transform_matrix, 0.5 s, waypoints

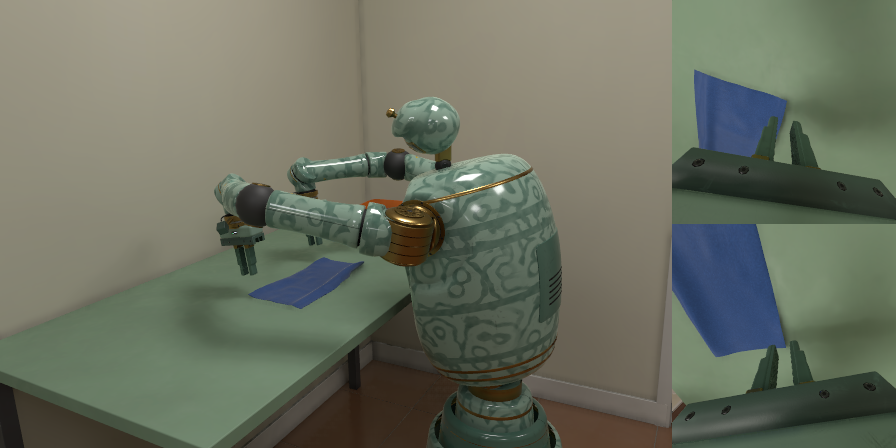R 601 -149 65, -14 -1 -99, 99 1 -14, 18. L 602 158 66, -15 0 -99, 99 1 -15, 19. Base. Camera -395 1278 548, 53 -82 -24, -85 -53 -5
right matrix: -0.007 0.990 -0.140 0.601 1.000 0.005 -0.013 -0.149 -0.012 -0.140 -0.990 0.065; gripper: 0.018
left matrix: -0.011 0.989 -0.146 0.602 1.000 0.011 -0.003 0.158 -0.001 -0.146 -0.989 0.066; gripper: 0.019
base: 0.000 0.000 0.000

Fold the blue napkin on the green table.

right matrix: 0.297 0.952 -0.079 0.563 0.955 -0.298 -0.001 -0.145 -0.024 -0.075 -0.997 0.077; gripper: 0.013
left matrix: 0.291 0.953 -0.082 0.601 0.957 -0.291 0.014 0.132 -0.010 -0.083 -0.997 0.075; gripper: 0.031
